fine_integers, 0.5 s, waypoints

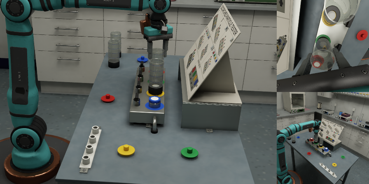R 527 333 183, 0 0 -100, -49 -87 0, 57. Base. Camera 1332 -956 753, -51 74 -44, 81 58 2
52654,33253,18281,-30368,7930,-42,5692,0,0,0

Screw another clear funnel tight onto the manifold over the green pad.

52646,33283,18237,-20344,23868,37,4720,0,9,3
